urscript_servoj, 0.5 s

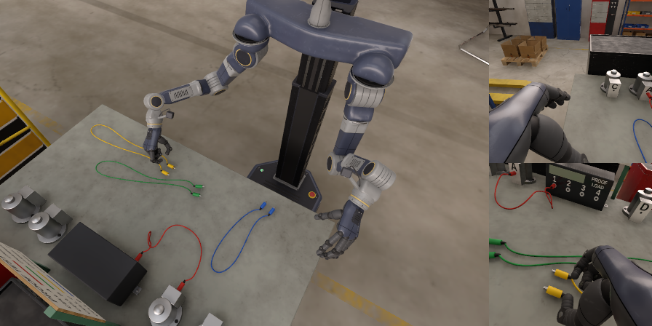R joints 89 39 -65 81 70 -72 -18, 455 -399 867, 0 42 -91, 100 0 0, 13, tips 17 27 106, 17 67 108, 6 43 74, -10 40 66, -22 39 59. L joints 25 21 4 115 32 -86 19, 510 276 1037, 37 -52 -77, -89 -43 -14, 96, tips 15 12 123, 21 -106 124, 4 -106 125, -13 -107 122, -28 -104 102. Torso joints 611. Base. Camera 885 232 1838, -49 -28 -82, -51 86 1
servoj([1.5490, 0.6738, -1.1396, 1.4196, 1.2217, -1.2554, -0.3194]) # right
rq_move(220) # right
set_thumb([0.017, 0.027, 0.106]) # right
set_index([0.017, 0.067, 0.108]) # right
set_middle([0.006, 0.043, 0.074]) # right
set_ring([-0.010, 0.040, 0.066]) # right
set_little([-0.022, 0.039, 0.059]) # right
servoj([0.4425, 0.3618, 0.0724, 2.0078, 0.5594, -1.5067, 0.3389]) # left
rq_move(0) # left
set_thumb([0.015, 0.012, 0.123]) # left
set_index([0.021, -0.106, 0.124]) # left
set_middle([0.004, -0.106, 0.125]) # left
set_ring([-0.013, -0.107, 0.122]) # left
set_little([-0.028, -0.104, 0.102]) # left
set_torso([0.611])
set_base([0.000, 0.000, 0.0000])

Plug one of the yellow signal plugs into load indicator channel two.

servoj([1.5539, 0.6164, -1.1878, 1.3313, 1.2442, -1.2139, -0.4916]) # right
rq_move(221) # right
set_middle([0.006, 0.043, 0.073]) # right
set_ring([-0.010, 0.041, 0.066]) # right
set_little([-0.021, 0.039, 0.059]) # right
